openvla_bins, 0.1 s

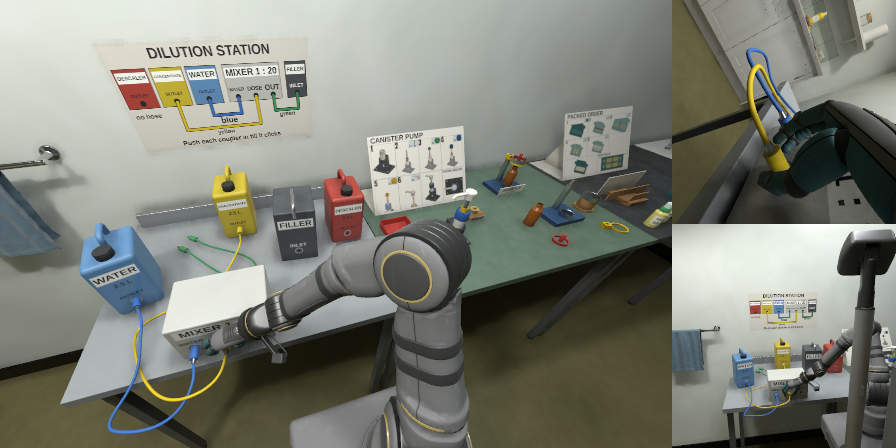R -254 282 605, -31 53 79, -92 5 -39, 31, tips 12 18 104, 20 61 105, 6 61 105. Base. Camera 658, 0 -76 -65

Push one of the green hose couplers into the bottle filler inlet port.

131 121 117 130 128 128 99 128 128 128 128 128 128 128 129 128 128 128 128
